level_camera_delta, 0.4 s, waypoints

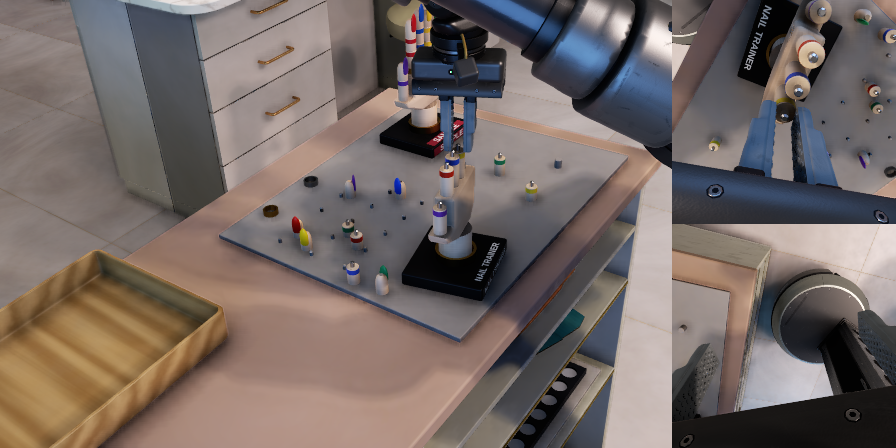R 550 447 1175, 0 100 0, 98 0 -21, 110. L 118 501 921, 0 100 0, -96 0 26, 14. Camera 708, -5 56 83, 100 8 0

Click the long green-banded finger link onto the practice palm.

R500500500 L504486508500500500500
